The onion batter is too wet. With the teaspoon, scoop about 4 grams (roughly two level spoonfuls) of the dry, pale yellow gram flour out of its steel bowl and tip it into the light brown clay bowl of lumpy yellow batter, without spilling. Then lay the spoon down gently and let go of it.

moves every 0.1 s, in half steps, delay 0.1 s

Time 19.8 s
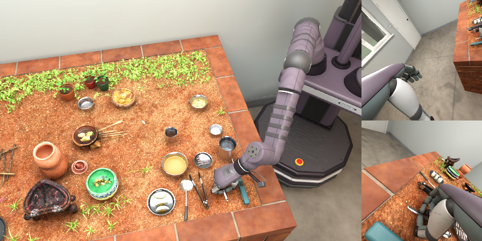C553 R537791377496600499404496471000t517531622i517552623m507535580r491532570l478532563e603704466 L674724362500600500555500584114t515524637i521391641m504391641r487390636l472389618e728644463

hold
Rt500500499i500498498
Rt500502498i501497497m500500497r500500497l500501497
Rm500500496r500500496
Rt501504499i501496499m500500496l500500497
Rm500500496r500501496l500501497
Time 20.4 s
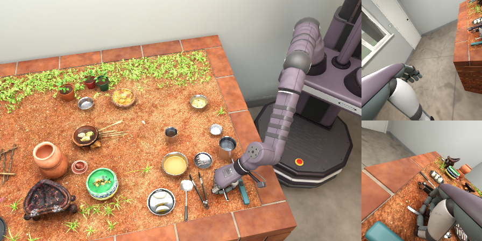C553 R537792377497600499404496471000t517531621i518549622m507535576r491532567l478532560e603705466 L674724362500600500555500584114t515524637i521391641m504391641r487390636l472389618e728644463

Rm500500496
Rt500503499m500500496r500501497l500501497
Ri500496498m500500496r500501497l500501497
Rm500501497r500501497
R501498502m500501499r500501499
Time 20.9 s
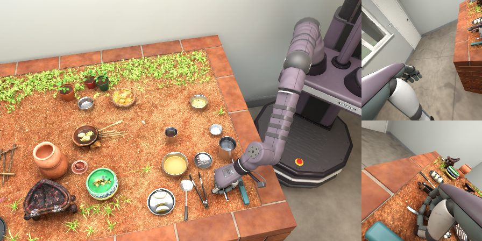C553 R537792377497600499404496471000t517531621i517549623m507535570r491534562l478534555e603704466 L674724362500600500555500584114t515524637i521391641m504391641r487390636l472389618e728644463

R501494502m500501502r500500501l500500501e493500504
R501488502r500499502l500499502
R500484502m500500503r500499502
R500478502t501504499i501496499
R500468502
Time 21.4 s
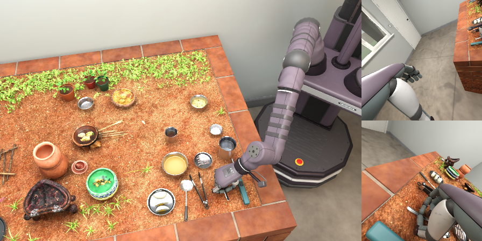C553 R538791377497600499404497471000t517532621i517548622m507536571r491534563l478533557e602704467 L674724362500600500555500584114t515524637i521391641m504391641r487390636l472389618e728644464

R500452502t501505499i501495498m500500499r500500499l500500499
R500442502t500506498i501493496r500501499
R500452502t500505498i501494497m500500498l500501499
hold
hold
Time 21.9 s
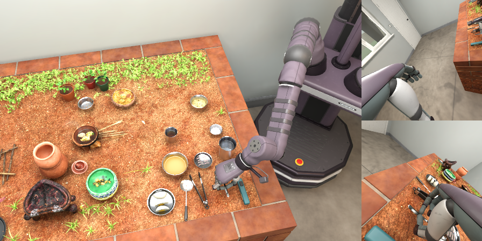C553 R537781377497600499404496471000t517532621i517548624m507536571r491534562l478533556e602699469 L674724362500600500555500584114t515524637i521391641m504391641r487390636l472389618e728644464

hold
R500468506500498500500
R501436513498496500500t500504499i501495497m500500502r500499501l500499501
R504404526494492499500
R505400545490486498500
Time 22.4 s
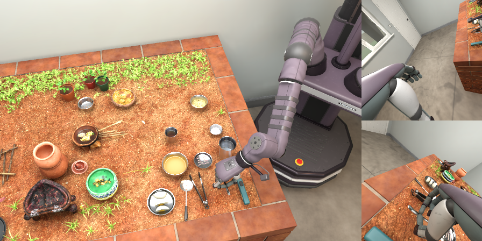C553 R537776378497600499405496470000t517532622i518548624m507536571r491534562l478534556e602695470 L674725362500600500555500584114t515524637i521391641m504391641r487390636l472389618e728644464

R504408573484476496500e508366582
R506420600479468493500e509360605
R505438621478464490500e501370620
R505454627476462488500e485396628
R506470625477462486500
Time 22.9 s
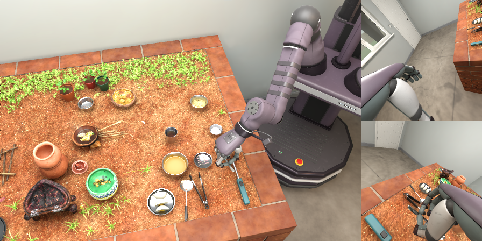C553 R539757395502599485413495451000t517532622i518548624m507536572r491534563l478533556e604663494 L674724362500600500555500584114t515524637i521391641m504391641r487390636l472389618e728644463

R504480616477462484500
R503488596483468487500
R501492572486476490500
R503494554490480491500e434504591
R502496550492482492500e432512590
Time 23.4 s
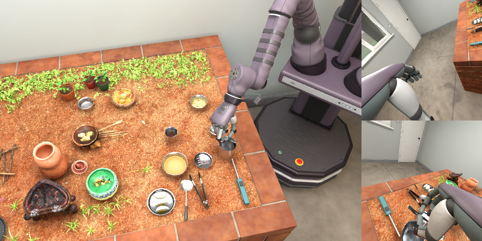C553 R540753416516595473426494433000t517532622i518548624m507536572r491534563l478533556e592656518 L674724362500600500555500584114t515524637i521391641m504391641r487390636l472389618e727644463

R500494549492482492500t500506498i500494496m500500499e432520590
R498494549492484492500
R499494547492484492500t500507497i501493495m500501498r500501498l500501499
R499496547492484492500
R499496547492484492500t501508497i502492495m500501498r500501498l500501498e453536573
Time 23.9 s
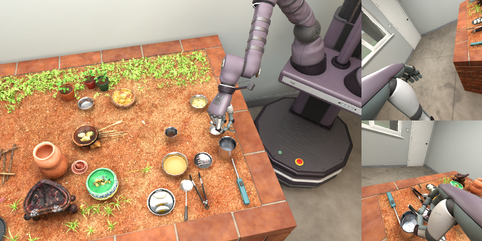C553 R540752425525592471434494425000t517532622i517548624m507536571r491534563l478533556e582659534 L674724362500600500555500584114t515524637i521391641m504391641r487390636l472389618e727644463

R497498553492482490500e454540575
R495496563491478487500t501509496i502490494m500500497r500501498l500501498e453548581
R490498574491474487500e454556587
R486500589489472485500e454566596
R484504607488468481500t500510496m500501498r500501498l499501499e453584606
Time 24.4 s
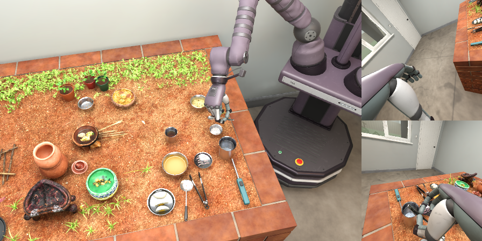C553 R539752437536588470445494417000t518532622i519548624m507537568r491535559l478535554e572668551 L674724362500600500555500584114t515524637i521391641m504391641r487390636l472389618e727644463

R480512621487466478500e456596609
R475520626489466479500e463600598
R474528619490470481500
R478534606494474484500
R481536592495478486500
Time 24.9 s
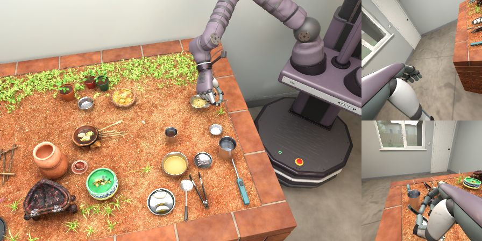C553 R536755462554580473465492407000t518532622i519548624m507538566r491536558l477536553e564686573 L674724362500600500555500584114t515524637i521391641m504391641r487390636l472389618e727644463

R483536578497482489500
R487528559498488491500
hold
hold
R501500502
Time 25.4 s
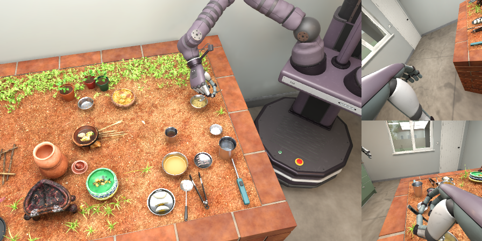C553 R533762478563574477475492403000t518532622i519548624m507538566r491536558l477536553e562697580 L674724362500600500555500584114t515524637i521391641m504391641r487390636l472389618e727644463

hold
hold
R500512498506496500500
R501528496511494499500
R500538494511494497500
R501538496509496498500
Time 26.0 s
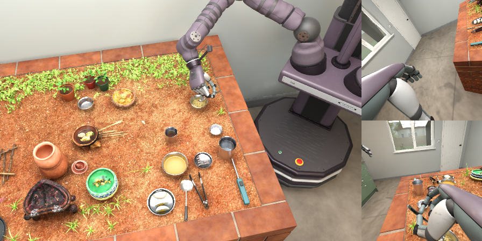C553 R532764478564574481477495403000t518532622i519548624m507538566r491536558l477536553e561698578 L674724362500600500555500584114t515524637i521391641m504391641r487390636l472389618e727644463

R500532498
R502528500
R504522499501498502500
R504518499502496507500
R504514501503492511500
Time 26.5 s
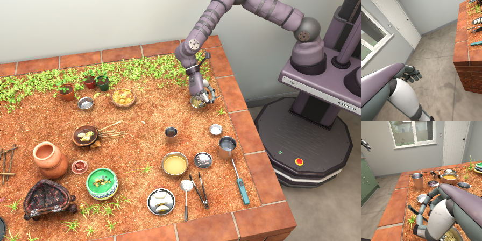C553 R532771478565574485479499402000t518532622i519548624m507538566r491536558l477536553e559701575 L674724362500600500555500584114t515524637i521391641m504391641r487390636l472389618e727644463

R503510505504488516500
R502510507504486517500
R502508509503484519500
R502510509503484519500
R502508509503482519500
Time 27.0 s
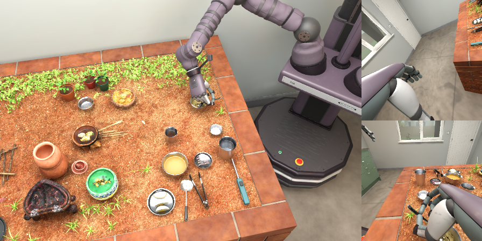C553 R532775479558581493488500401000t518532622i519548624m507538566r491536558l477536553e558700574 L674724362500600500555500584114t515524637i521391641m504391641r487390636l472389618e727644463

R502508509501482519500
R502508509501480519500
R501508511502480517500e500502500
R503508513502480517500
R503508513500482516500
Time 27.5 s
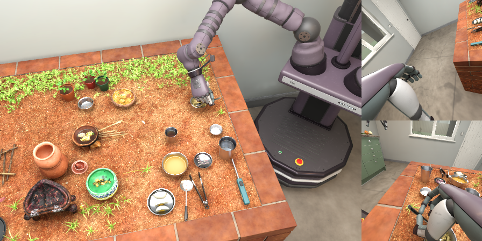C553 R531778482545589502503501400000t518532622i519548624m507538566r491536558l477536553e559699573 L674724362500600500555500584114t515524637i521391641m504391641r487390636l472389618e727644463

R503508511500484518500
R506504510499486520500
R508502508499488522500
R509500506499492522500
R510502502498496524500
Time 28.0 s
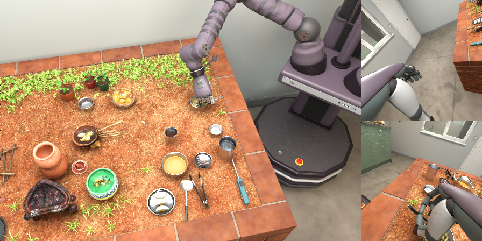C553 R531780484533594506514502401000t518532622i519548624m507538566r491536558l477536553e560696574 L674724362500600500555500584114t515524637i521391641m504391641r487390636l472389618e727644463

R510502500498500524500t499507497i500492495
R510504500498500526500t500508497m500499501r500499501l500499500
R510502502498500526500t500505497i501494496m500499502r500499502l501499501
R510502502498500526500
R512502501498500526500t500507497i501493496m500500502
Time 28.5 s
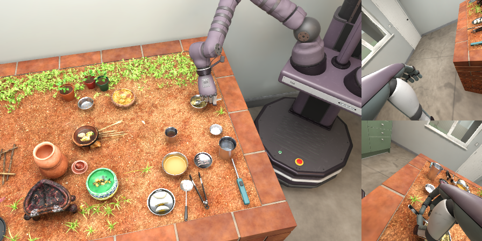C553 R532781484513599505515503401000t518531622i518548623m507537567r491535559l477535553e566686576 L674724362500600500555500584114t515524637i521391641m504391641r487390636l472389618e727644463

R512502501498502524500
R512500501498502524500t500509497i501492495
R510498500498502524500
R510496500498502526500t500510496i502491494m500500499r500500499
R510496500498504526500
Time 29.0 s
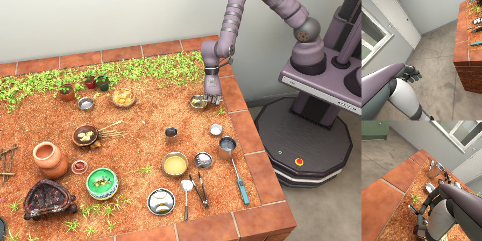C553 R533782484496600504513504401000t517532622i517548623m507537568r491535559l478535554e571677574 L674724362500600500555500584114t515524637i521391641m504391641r487390636l472389618e727644463

R510496500498504526500i502490494m500501498r500501499l499500499
R510496500498504524500
R508496500500502516500
hold
hold
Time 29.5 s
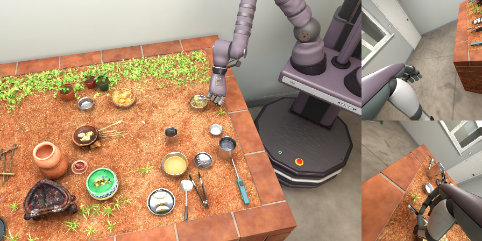C553 R534781484478597503510505401000t517532622i517548623m507538566r491536558l477535553e580663565 L674724362500600500555500584114t515524637i521391641m504391641r487390636l472389618e727644463

hold
hold
hold
hold
hold
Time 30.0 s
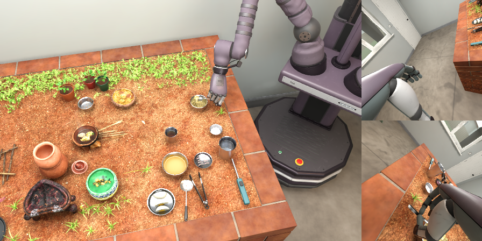C553 R534781484477597503510505401000t517532622i517548623m507538566r491536558l477535553e580663565 L674724362500600500555500584114t515524637i521391641m504391641r487390636l472389618e727644463

R480492497500508502500
R459488492500516502500
R437484486500522502500
R427486486500526502500
R415490487500528502500
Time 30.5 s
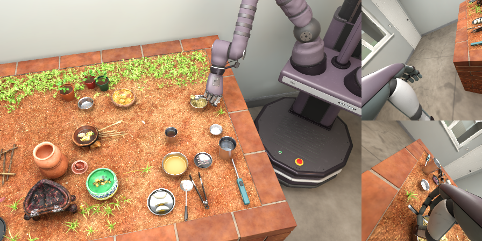C553 R526780482477597505501505400000t517532622i517548623m507538566r491536558l477535553e579663560 L674724362500600500555500584114t515524637i521391641m504391641r487390636l472389618e727644463

R406494487500528502500
R400496487498528501500
R396496487498530501500
R394496488498530501500e464534464
R390496487498530501500
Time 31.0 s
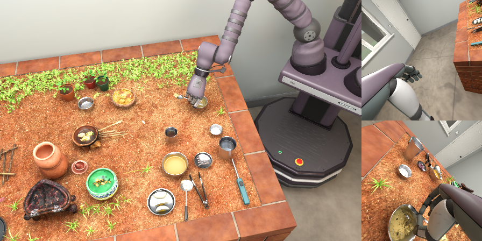C553 R507779480479597509481505402000t517532622i517548623m507538566r491536558l477535553e574666553 L674724362500600500555500584114t515524637i521391641m504391641r487390636l472389618e727644463

R385496490497530503500
R381498489497532503500
R381496489497532503500
R383496489497530503500
R386496492498528501500
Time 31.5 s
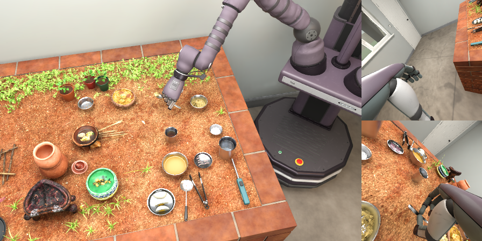C553 R480779477481597512456503410000t517532622i517548623m507538566r491536558l477535553e563679543 L674724362500600500555500584114t515524637i521391641m504391641r487390636l472389618e727644463

R392496494496526501500
R399496493496524501500
R404496495496522501500
R411496494496522499500
R419494496493522496500
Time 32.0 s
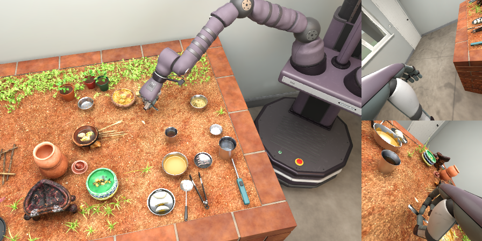C553 R457779475484598513440501420000t517532622i517548623m507538566r491536558l477535553e555697534 L674724362500600500555500584114t515524637i521391641m504391641r487390636l472389618e728644463

R439488497485524494500
R458480502475524492500
R477472509468520488500
R488468514464518487500
R489470510464522487500
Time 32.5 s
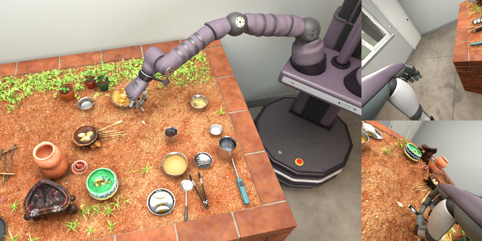C553 R446776474492600500428494431000t517532622i517548623m507538566r491536558l477535553e552709531 L674724362500600500555500584114t515524637i521391641m504391641r487390636l472389618e728644463

R488472505466528489500
R482476500469534490500
R477478501471536493500
R475478500473538493500
R473480501475538494500
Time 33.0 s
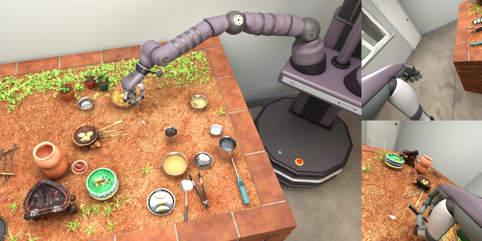C553 R443771474497598479415487449000t517532622i517548623m507538566r491536558l477535553e552708533 L674724362500600500555500584114t515524637i521391641m504391641r487390636l472389618e727644463

R473478501475538494500
R470480503474538496500
R472480505474540496500
R471480507476540496500
R473480508477540494500
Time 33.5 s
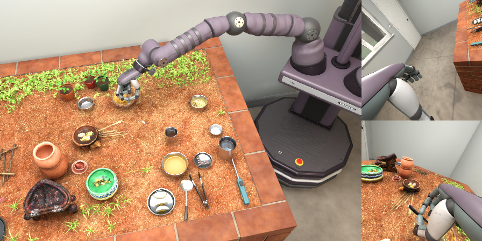C553 R436767473493592461404484479000t517532622i517548623m507538566r491536558l477535553e552708531 L674724362500600500555500584114t515524637i521391641m504391641r487390636l472389618e727644463

R475480510475538494500
R476480515473536493500
R477480519468532494500
R474478522464528495500
R475478525462522497500
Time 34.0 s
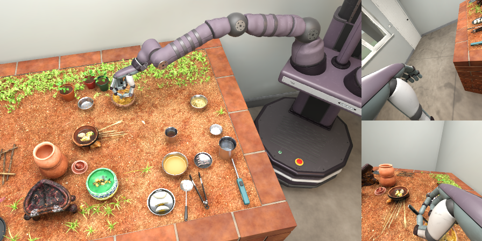C553 R430763475484583447401488510000t517532622i517548623m507538566r491536558l477535553e553707528 L674724362500600500555500584114t515524637i521391641m504391641r487390636l472389618e728644463

R479478526457514500500
R486480530456508503500
R494480532455504507500
R500482533454502509500
R506482534456500512500
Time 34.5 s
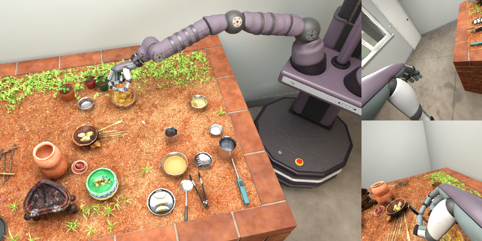C553 R425759479478563425403494524000t517532622i517548623m507538566r491536558l477535553e551709537 L674724362500600500555500584114t515524637i521391641m504391641r487390636l472389618e728644463

R507486537455500514500
R509486537455500514500
R509488539455500514500
R507486531468500511500
hold
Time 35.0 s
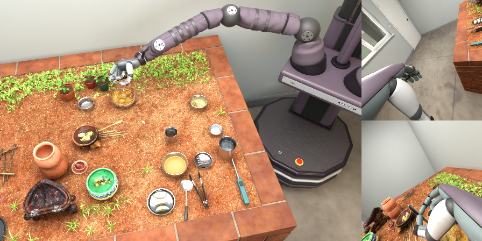C553 R426755486474533409404494526000t517532622i517548623m507538566r491536558l477535553e550718558 L674724362500600500555500584114t515524637i521391641m504391641r487390636l472389618e727644463

hold
hold
hold
R502498500498500500500
hold
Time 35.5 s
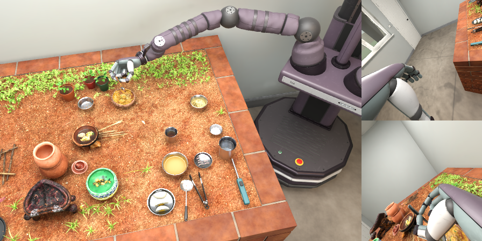C553 R426754488473525407404493526000t517532622i517548623m507538566r491536558l477535553e551723563 L674724362500600500555500584114t515524637i521391641m504391641r487390636l472389618e727644463

R502496500
hold
R504496501
R524494496504490499500
R552490488509478498500e511488540
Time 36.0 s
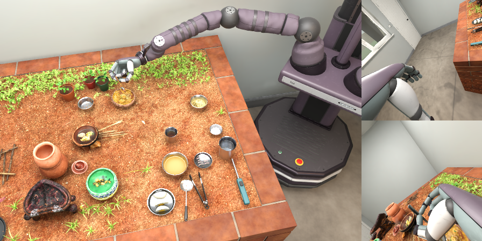C553 R426754488473525407404493526000t517532622i517548623m507538566r491536558l477535553e551724563 L674724362500600500555500584114t515524637i521391641m504391641r487390636l472389618e727644463

R579486482515466498500e516480553
R594484478517460496500e517478556
R600488478519456497500e519478548
R603488476517456498500
R605492477518456500500
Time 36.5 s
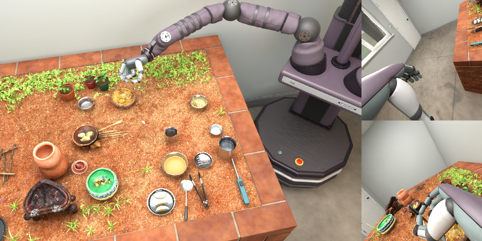C553 R444753484498536407400494500000t517532622i517548623m507538566r491536558l477535553e555718575 L674724362500600500555500584114t515524637i521391641m504391641r487390636l472389618e727644463

R609494478518456500500
R611494478518456502500
R612498480518456502500
R614498481517456504500t499510496m500500499r500500499l500501499
R614500481517456504500
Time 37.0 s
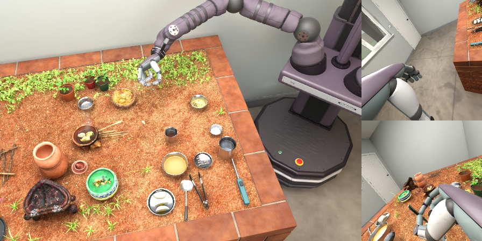C553 R469753480526548416405495468000t517532622i517548623m507538566r491536558l477535553e558713582 L674724362500600500555500584114t515524637i521391641m504391641r487390636l472389618e727644463

R618502482517456506500e513488522
R617506484517456508500
R618508488516456510500
R620510489516456510500
R620514491514458510500
